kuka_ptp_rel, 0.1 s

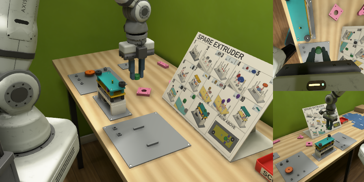R joints 42 13 125 1 42 -78, 365 -268 162, 1 0 -100, 59 -81 0, 23. Torso joints 489. Base. Camera -485 -404 568, 87 14 -48, 16 -99 0

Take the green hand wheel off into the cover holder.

PTP_REL {A1 1.91, A2 2.25, A3 -0.87, A4 0.02, A5 -1.39, A6 -1.93}
GRIP(0.4)
